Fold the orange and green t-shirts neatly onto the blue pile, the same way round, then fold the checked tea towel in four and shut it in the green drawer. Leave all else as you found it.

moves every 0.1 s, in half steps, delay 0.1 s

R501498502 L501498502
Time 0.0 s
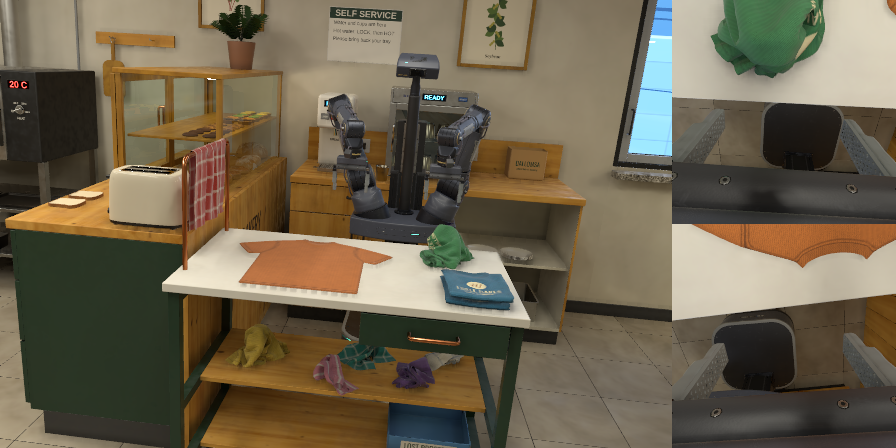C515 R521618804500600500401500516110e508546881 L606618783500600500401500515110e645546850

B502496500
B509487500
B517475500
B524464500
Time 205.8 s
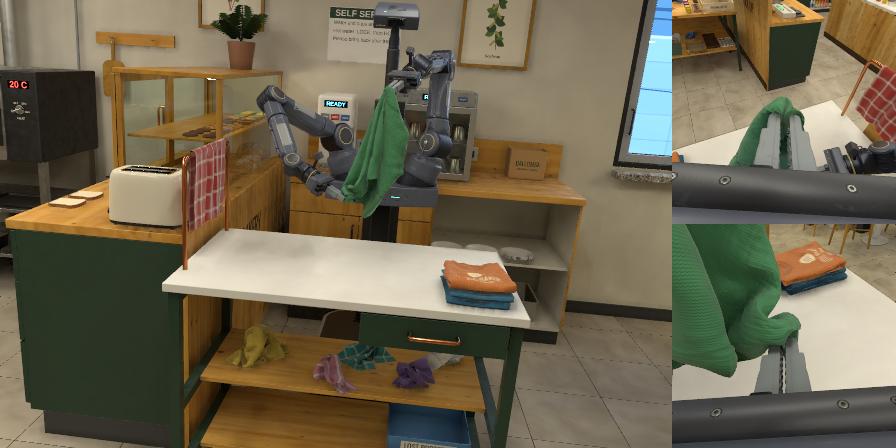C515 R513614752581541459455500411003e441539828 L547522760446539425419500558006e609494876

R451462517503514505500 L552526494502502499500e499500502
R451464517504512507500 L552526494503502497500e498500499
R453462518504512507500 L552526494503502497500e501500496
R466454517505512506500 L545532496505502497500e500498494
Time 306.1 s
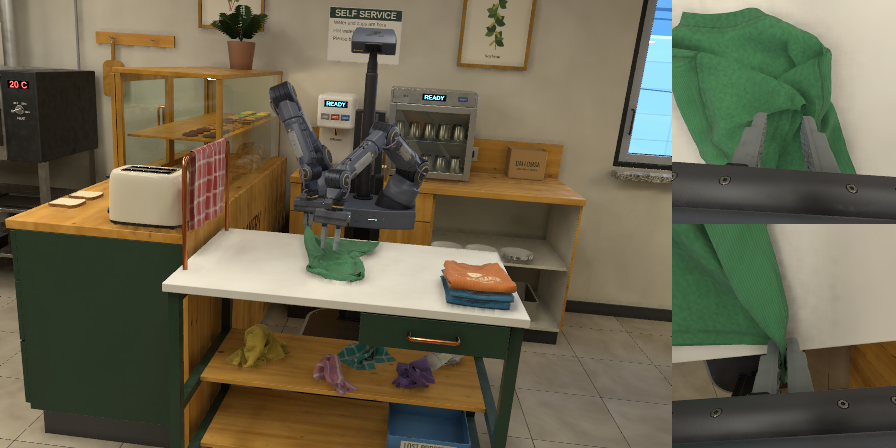C515 R482662808500600500401500515005e452534831 L502652720494598481406500533032e547564791

L486528492
L499520498
L502516501
L502516501
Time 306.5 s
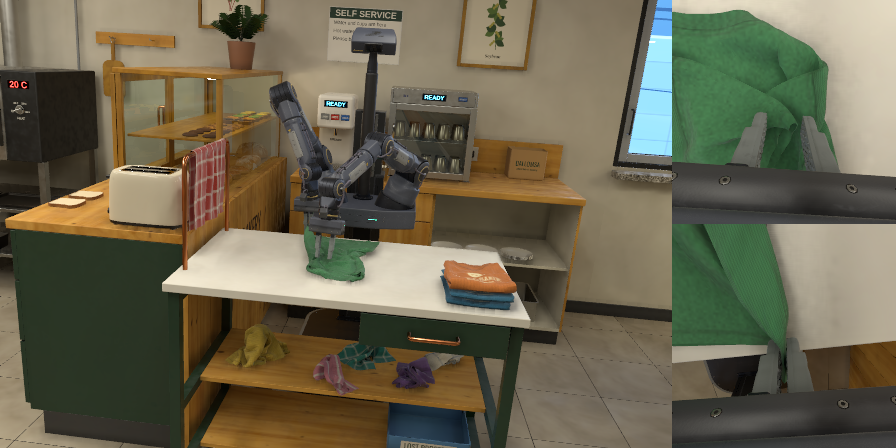C515 R482662808500600500401500515005e452534831 L498659718494598480404500529032e544571790

L501516502
L503516503500500500496
L504510501
L504502501500500500490
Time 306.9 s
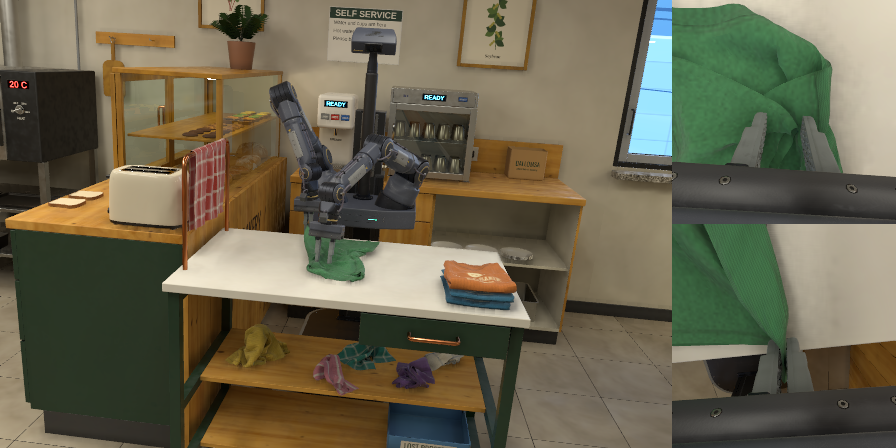C515 R482662808500600500401500515005e452534831 L498663718494598480404500529032e544573789

L504498501500500500490
L506498502498500499490
hold
L504498501500500500490
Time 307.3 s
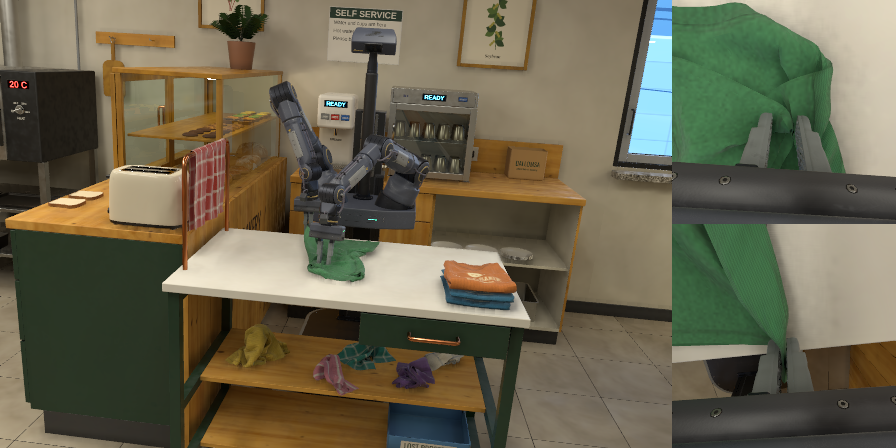C515 R482662808500600500401500515005e452534831 L499663718494598480404500529022e544573789

hold
L504498501500500500497
L504498501
L506498502500500500497
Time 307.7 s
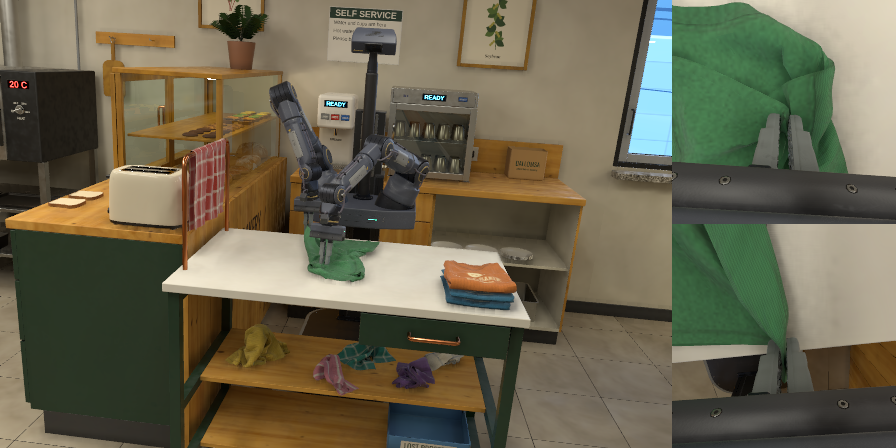C515 R482662808500600500401500515005e452534831 L499663718494598480404500529008e544573789

hold
L504498501
L504498501
L506498502
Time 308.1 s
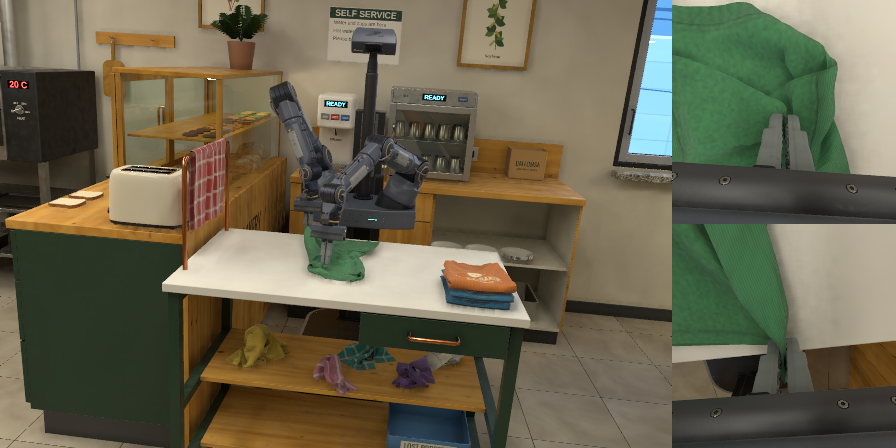C515 R482662808500600500401500515005e452534831 L500663718494598480404500529003e544573789

hold
hold
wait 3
L502496501
L506488500
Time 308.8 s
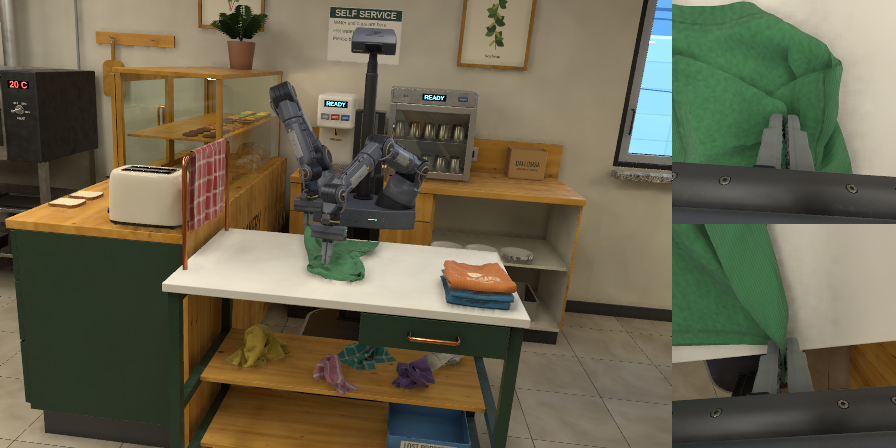C515 R482662808500600500401500515005e452534831 L501663718494598480404500529003e544573789

L513478499
L516472501
L516470501
L515472500
